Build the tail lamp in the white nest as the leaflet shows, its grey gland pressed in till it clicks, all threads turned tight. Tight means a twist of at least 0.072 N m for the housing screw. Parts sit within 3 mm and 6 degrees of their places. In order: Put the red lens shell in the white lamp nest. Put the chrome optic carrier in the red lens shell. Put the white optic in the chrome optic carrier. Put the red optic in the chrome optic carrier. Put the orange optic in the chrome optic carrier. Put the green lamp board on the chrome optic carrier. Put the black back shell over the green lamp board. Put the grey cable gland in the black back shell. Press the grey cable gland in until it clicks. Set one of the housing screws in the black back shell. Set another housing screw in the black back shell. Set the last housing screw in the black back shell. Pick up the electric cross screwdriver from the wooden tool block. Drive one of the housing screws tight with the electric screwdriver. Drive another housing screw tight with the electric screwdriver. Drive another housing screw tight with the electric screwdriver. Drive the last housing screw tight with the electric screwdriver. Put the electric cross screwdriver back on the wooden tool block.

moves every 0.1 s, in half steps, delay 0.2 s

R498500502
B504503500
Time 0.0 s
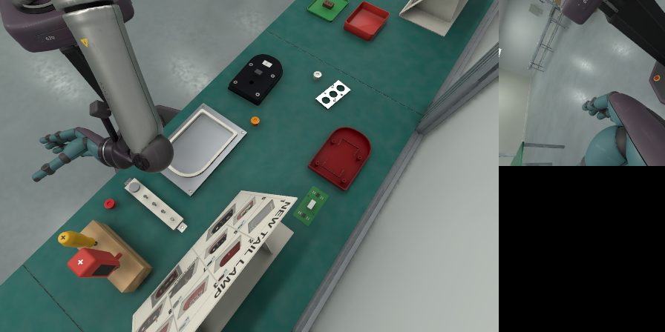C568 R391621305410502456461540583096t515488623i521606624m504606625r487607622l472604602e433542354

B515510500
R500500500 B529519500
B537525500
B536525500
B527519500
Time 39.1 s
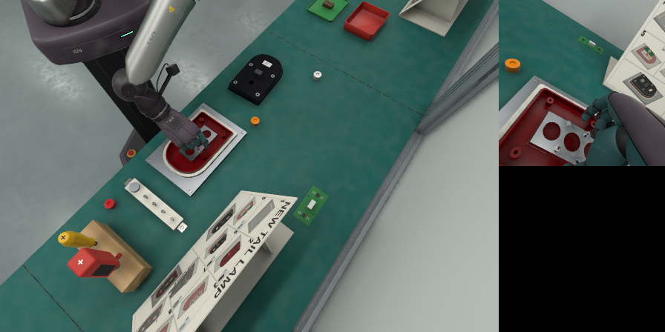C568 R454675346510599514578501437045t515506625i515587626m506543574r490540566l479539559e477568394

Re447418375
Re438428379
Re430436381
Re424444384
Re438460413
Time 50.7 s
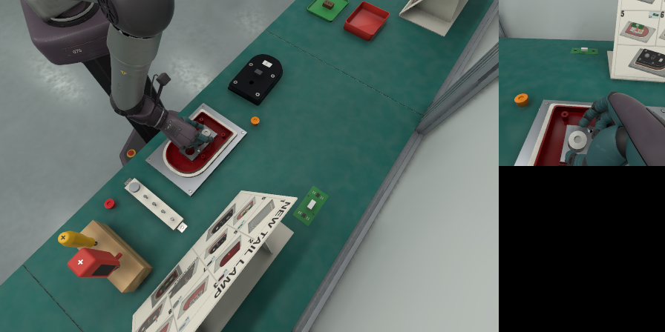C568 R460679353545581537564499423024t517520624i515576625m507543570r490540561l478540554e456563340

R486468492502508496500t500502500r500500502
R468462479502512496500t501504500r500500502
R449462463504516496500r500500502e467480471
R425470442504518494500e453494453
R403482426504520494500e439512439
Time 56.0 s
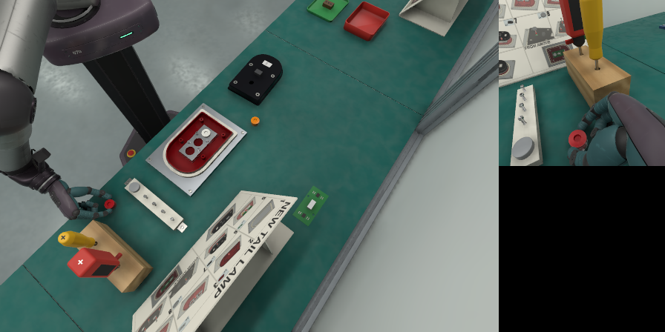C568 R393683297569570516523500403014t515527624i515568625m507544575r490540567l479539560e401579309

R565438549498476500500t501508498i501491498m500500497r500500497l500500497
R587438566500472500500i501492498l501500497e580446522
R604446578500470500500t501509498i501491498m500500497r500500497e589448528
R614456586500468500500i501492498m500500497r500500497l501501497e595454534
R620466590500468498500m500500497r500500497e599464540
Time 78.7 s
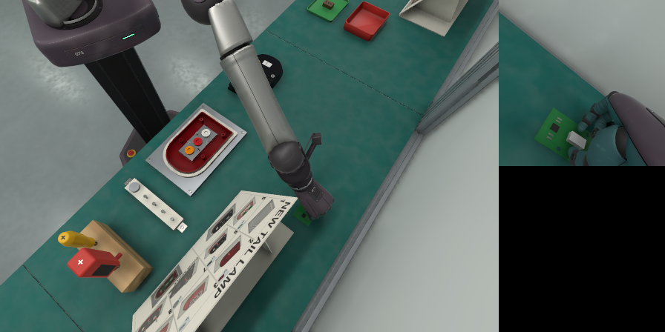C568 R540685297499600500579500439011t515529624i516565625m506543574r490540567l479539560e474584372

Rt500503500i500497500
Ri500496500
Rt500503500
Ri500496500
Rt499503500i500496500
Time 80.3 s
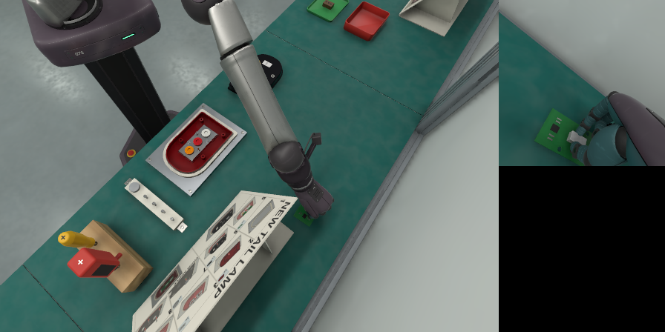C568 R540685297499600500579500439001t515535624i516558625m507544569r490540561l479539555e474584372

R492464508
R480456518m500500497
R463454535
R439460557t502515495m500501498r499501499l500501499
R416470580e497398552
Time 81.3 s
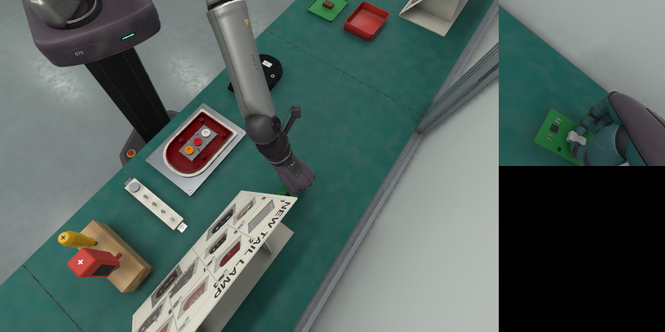C568 R525675312500600500579500439002t515535624i517558625m507545563r490542556l478541551e475562385

R376488591e492496612
R368488577e490502596
R361488565e490508582
R355488553e491512562
R351488547e493520548
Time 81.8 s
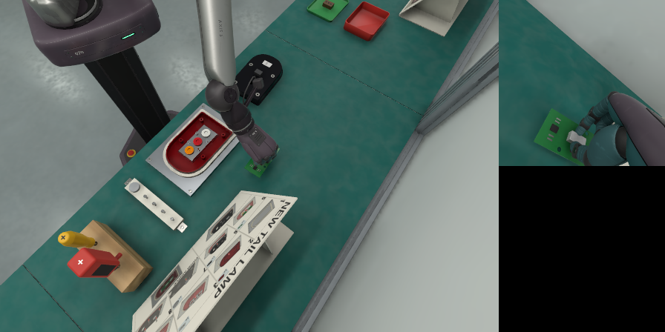C568 R499673333500600500579500439002t515535624i517558625m507545563r490543556l478542550e474560411

R349490545e497522538
R349490543t503515495e500532524
R357494539e506536516
R373500535e508542506
R401504528e508542500
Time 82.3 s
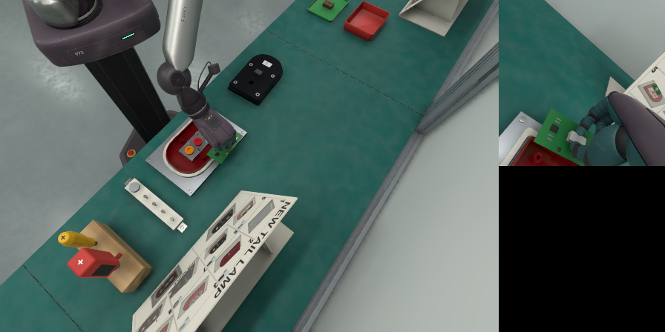C568 R471671341500600500579500439002t516535624i517558625m507545563r490543556l478542550e473565418

R432508519e506540496
R460510511
hold
hold
hold
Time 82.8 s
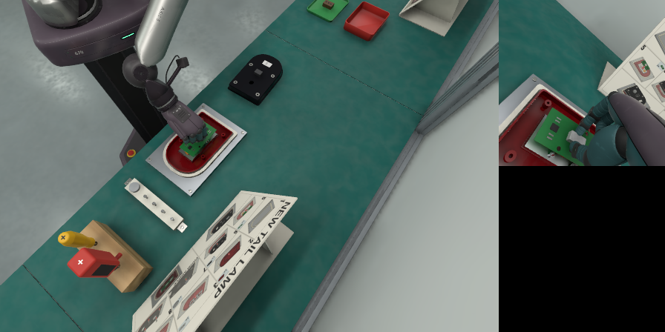C568 R456672346500600500579500439002t516534624i517558625m507545563r490543556l478542550e474572418

hold
R498500500500504500500
R496502500498506500500
R496508502498506500500
R496514502498506500500
R498518502498504500500
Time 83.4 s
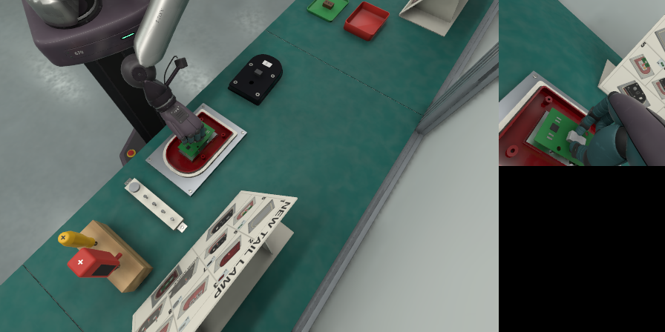C568 R455673346499600500579500438002t516534624i517558625m507545563r490543556l478542550e474572418

R498518500
R498514500
hold
hold
hold
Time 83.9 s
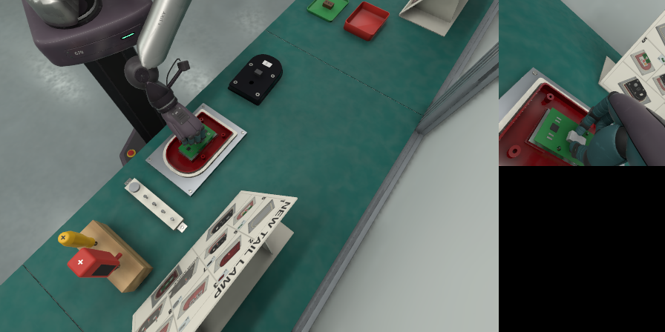C568 R455676346499600499577500436002t516534624i517558625m507545563r490543556l478542550e474575419

hold
Rt502508498i501493498
Rt500501500i500499500
Rt500498500i500502500
Rt500496500i500504500
Rt500489500i500511500m500500502r500499502l500499501
Rt500487500i499514500m500500504r500497503l501498505
Rt499491500i498510500m500500506r500498506l500499504
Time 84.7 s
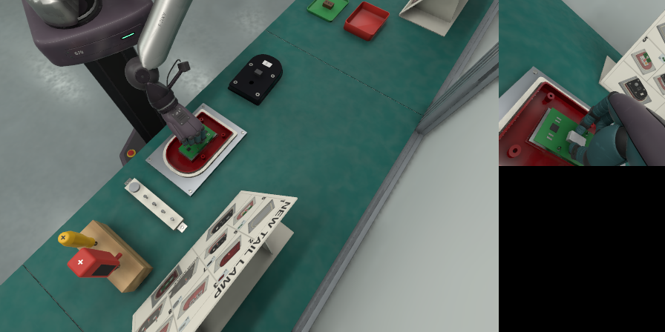C568 R455676346499600498577500436007t516531624i517561625m507545563r490543556l478542551e474575419

Ri498507500m500500506r500499504l501498504
Ri499502500m500500506r500500503l500499504
Ri500501500m500499505r500500502l501499504
R498496500i500499500r500500502
R498490500r500500502
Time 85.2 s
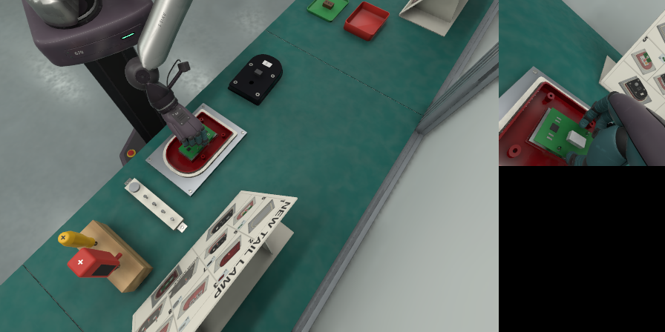C568 R455676346499600498577500436024t515520624i515574625m507545571r490540562l478539557e474575419

R500478502r500500502l500500501
R504466506502500498500r500500502e494464510
R518458516504498496500r500500502e488448512
R535454529510498492500e484432516
R557460543516498486500e482422516
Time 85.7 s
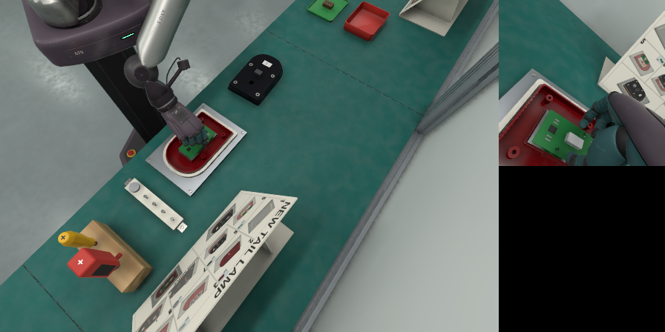C568 R455674346499600499577500436023t515520624i515573625m507544574r490540564l478539559e474572419

R581472560522496480500e480424514
R599486574528496477500e480432510
R610494582533496475500e482442506
R612496588533496475500e482454506
R608498596535494475500e486462506
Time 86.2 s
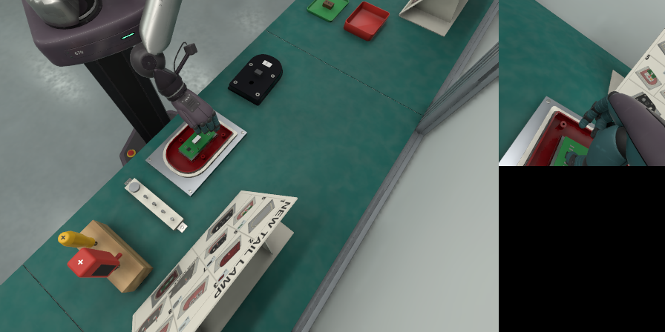C568 R467668355508599509578499437023t515520624i515573625m507544574r490540566l478539559e471559422

R596500606535494475500e488472510
R584500616535494473500e490482514
R569500625535496473500e490490520
R559500633535496473500e489498526
R549504637535496475500e491506530
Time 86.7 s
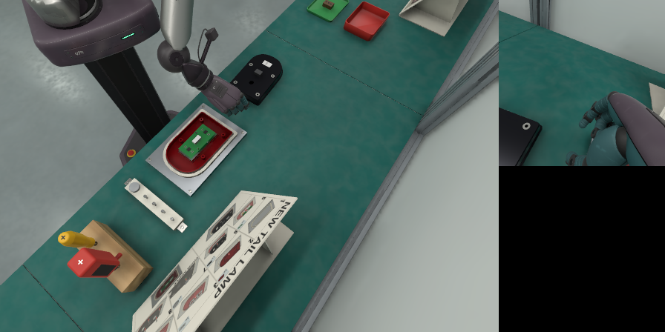C568 R489667377525591533580500440023t515520624i515573625m507544574r490540566l478539559e468552424

R545508635532496477500e493514528
R540516623530496479500e497526528
R532522603526496483500e502534524
R522526574518498486500
R513524546512498490500
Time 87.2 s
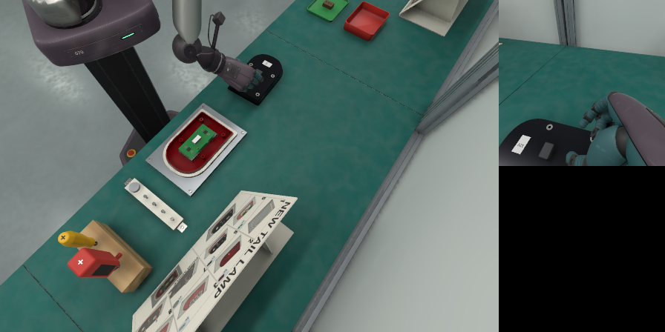C568 R499668403537577552582500442023t515520624i515573625m507544574r490540566l478539559e466554430

R505520526
hold
hold
R498502500
hold
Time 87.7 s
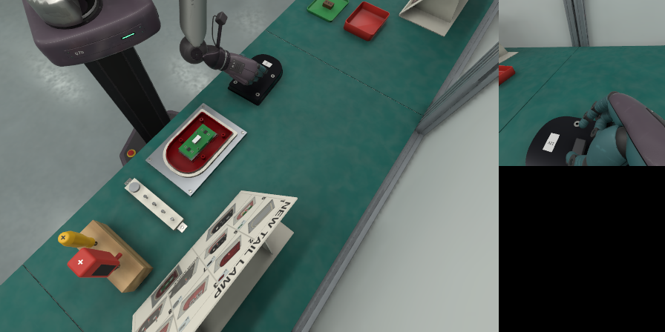C568 R502672411540571558582500443023t515520624i515573625m507544574r490540566l478539559e467559431

hold
hold
R498504500
R500510498
R500520498
R500528498
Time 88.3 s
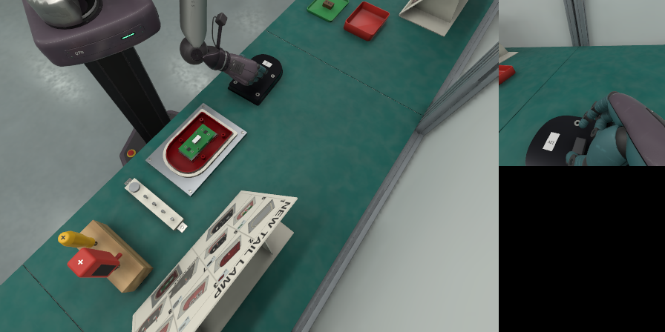C568 R502673411540571558582500443023t515520624i515573625m507544574r490540566l478539559e467560431

R498530500
R498526500
hold
R498508500
hold
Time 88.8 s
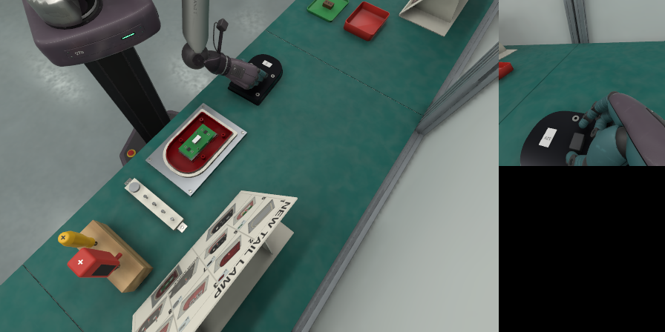C568 R502677411540571558582500443023t515520624i515573625m507544574r490540566l478539559e469564430

hold
hold
Rt500511500i500489500
hold
Rt499508500i500492500
Rt500505499i501495499r500500499
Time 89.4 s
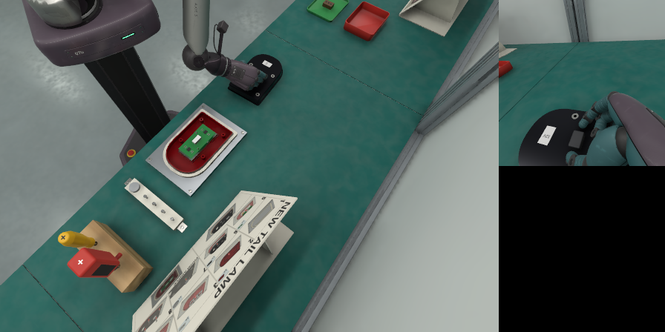C568 R502678411540571558582500443016t516525624i515569625m507544574r490540566l478539559e469565430

Rt501510497i502490497m500500497r500500497l501500497
Rt500508497i501492497
Rt500511497i501490497m500500497r500500497
Rm500500497r500500497l501501497
Rm500500497
Rm500500497r500500497
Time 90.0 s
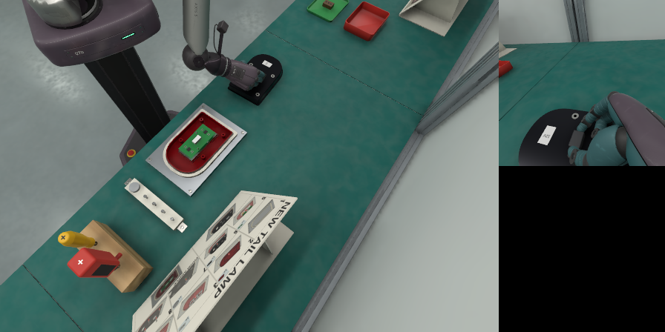C568 R502679411540571558582500443011t516528624i515564625m507544571r490540562l479539556e469565430

R498494498m500500497r500500497l500500498
R498488498
R498478498m500500497r500501497l500500498
R498464500
R496452500500502500500t502510498m500500497l500501499
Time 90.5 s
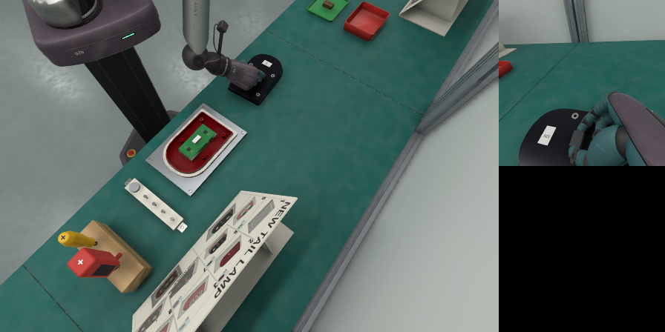C568 R502677411540571558582500443011t515528624i515564625m507544566r491540558l479540553e469564430

R494444496500504500500t502511497i502489497m499501498r499501499l500501499e482444504
R488446492500512500500t502514497i502487497e480446508
R482454484502522500500t502516496i503485496r499502499l500501499e480454512
R476468478500534500500t502518495i503482494
R471480471500544500500t502520494i503480493
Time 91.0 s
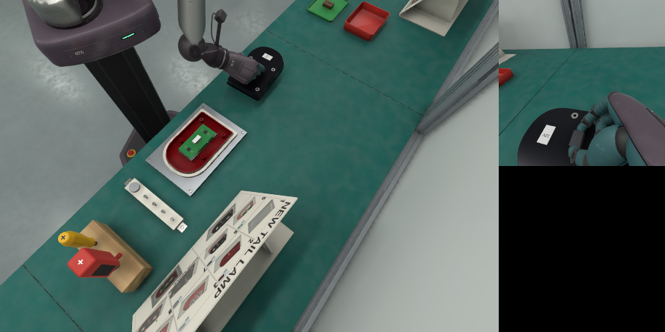C568 R501669410542571557580500440011t515529624i515565625m506545563r490542556l478541551e467556430

R467488467500550500500t502522493i503477492
R465494465500552500500i503478492
R463496465500554500500
R465498465500554500500t503522493e484490524
R465498465500556500500e482490524
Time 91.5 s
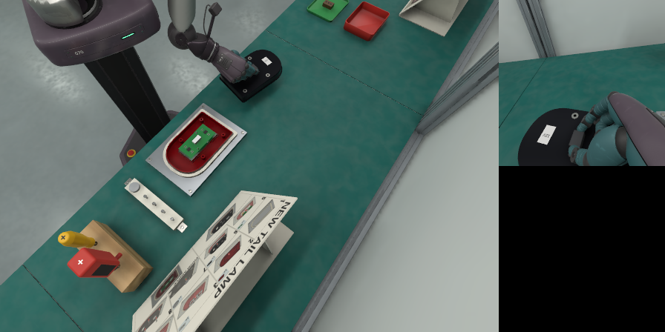C568 R497666404557571542560500420010t515529624i515564625m506545563r490543556l478542551e464551433

R465498465500556500500e482488524
R465496465500556500500e482488518
R465496465500556500500
R467496465500554500500
R467496465500554500500
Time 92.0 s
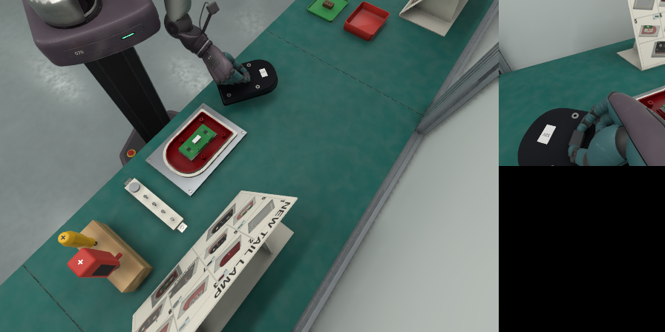C568 R490665396569571517523500403010t516529624i515564625m506545563r490543556l478542551e460548437

R467498465500556500500
R469496465500556500500
R469498465500556500500
R469496463500556500500
R469498465500556500500
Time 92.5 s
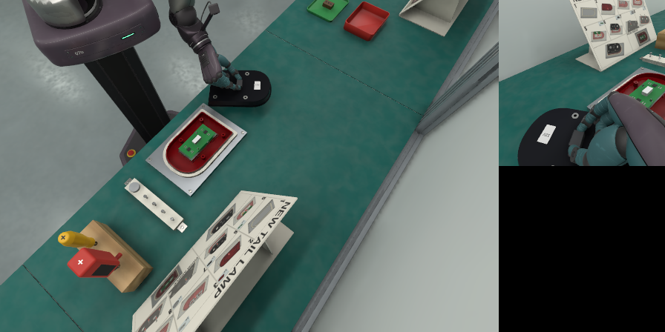C568 R485665389571571493491500400010t516529624i515564625m506545563r490543556l478542551e459546437

R469498463500556500500
R471498465500554500500e515492464
R471496463500554500500e515492458
R471496463500554500500e517492454
R473496463502556500500e519494446
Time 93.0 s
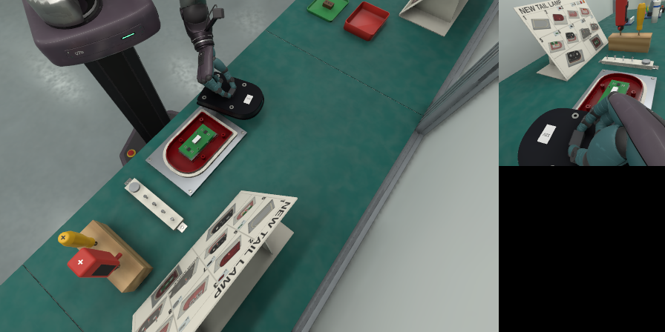C568 R479664380562570466452500412010t516529624i515564625m506545563r490543556l478542551e461543430

R473496463502556500500
R473498463500556500500
R473498463500554502500
R471498463500554502500
R473496461500554500500
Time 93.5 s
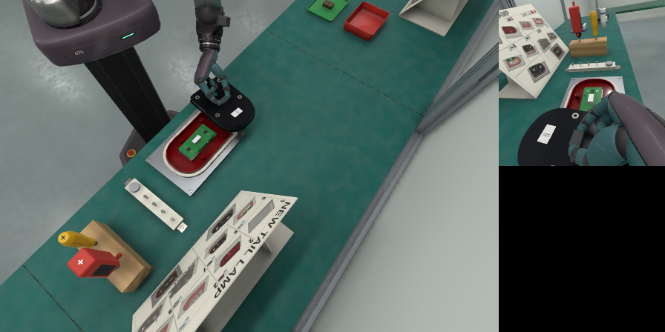C568 R474664373548570448426500433010t516529624i515564625m506545563r490543556l478542551e464542422

R473496461500556500500
R473496461500556500500
R475498461500556500500
R475496459500554500500
R475496459500554500500e507506434
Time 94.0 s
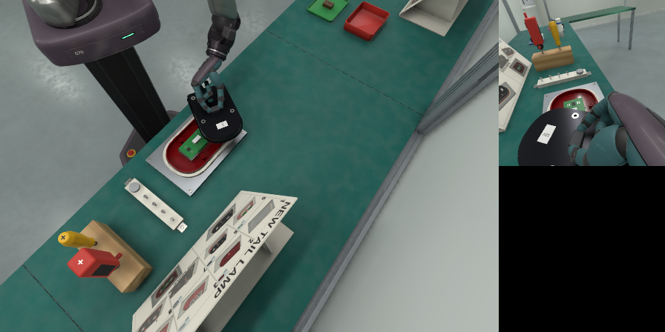C568 R468664365526571434407500463010t516529624i515564625m506545563r490543556l478542551e468543409

R473496459500554500500e505506434
R473496459500556500500e503508434
R475498459500556500500
R475496459500556500500
R475496459500554500500e496510414
